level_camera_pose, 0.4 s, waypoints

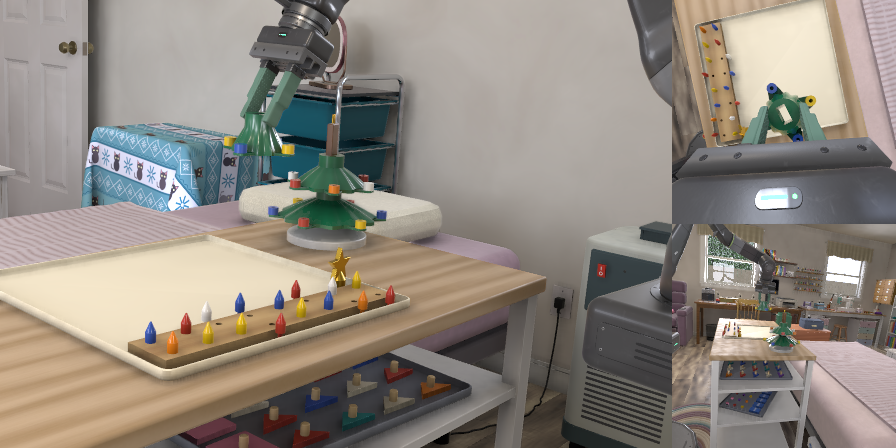R -92 135 1226, -37 88 -31, -65 0 76, 40. Base. Camera 1158, 1 22 97, 100 -6 0
R477534557463588469435500576040 B500500500

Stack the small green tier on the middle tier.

R491522588464588468433500574035
